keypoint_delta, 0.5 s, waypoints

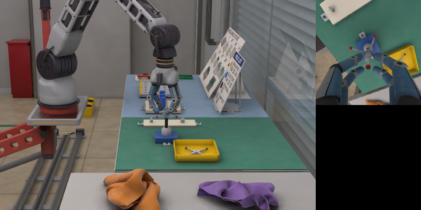R 27 534 1731, 0 100 0, 91 0 -41, 23, tips 18 -19 147, 18 19 147, -18 18 147, -18 -19 147. Camera 1534, 0 29 96, 100 -1 0

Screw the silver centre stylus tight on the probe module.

R519500502504500453497500550t500500499i500500500m500500500r500500499
